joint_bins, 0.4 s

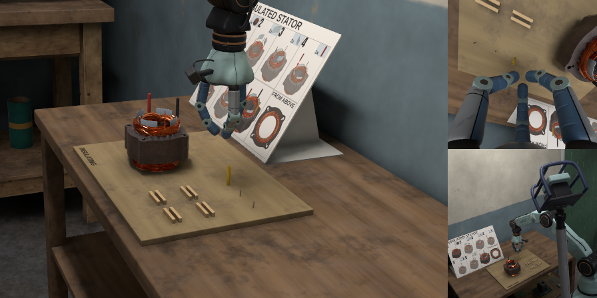R joints -23 43 68 -4 62 -72, 556 240 919, 0 0 -100, -11 99 0, 13, tips 0 -14 146, 13 7 147, -12 8 147. Torso joints 252. Base. Camera 269 -906 1349, 23 90 -37, 97 -22 5

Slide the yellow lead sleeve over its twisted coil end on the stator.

135 140 129 130 115 100 23 128 128 128 128 128 128 128 128 128 128 128 128 128
